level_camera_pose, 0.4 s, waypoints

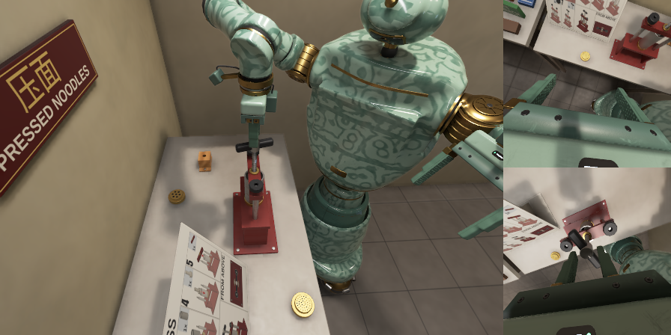R 8 373 469, 0 100 -1, 11 1 99, 37. L 333 356 263, -51 85 -13, -16 5 99, 110. Base. Camera 734, 0 71 70, 100 0 0
R502593367500600499511501599037 L583589316449585487484505599110 B500500500

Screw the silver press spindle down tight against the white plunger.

R498587377495599488527513595037
